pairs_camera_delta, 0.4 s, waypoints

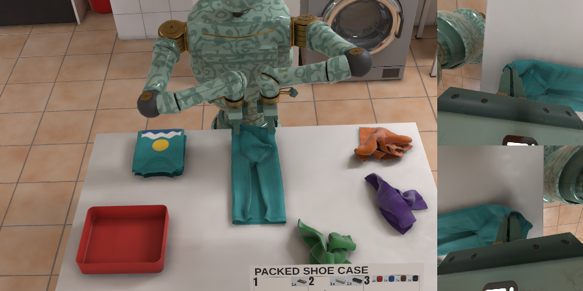R 65 -55 2013, 8 74 67, 1 -67 74, 2. L 185 -68 2014, 7 73 68, -1 68 -73, 3. Base. Camera 1455, -8 -71 -71

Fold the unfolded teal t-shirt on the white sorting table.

R: position x=-3 y=-3 z=-46 rotation rx=+0.9 ry=+0.1 rz=-0.1 grip=-2 | L: position x=-3 y=-2 z=-47 rotation rx=+0.9 ry=-0.1 rz=-0.2 grip=-3 | base forward=+0 left=+0 turn_left=+0.0
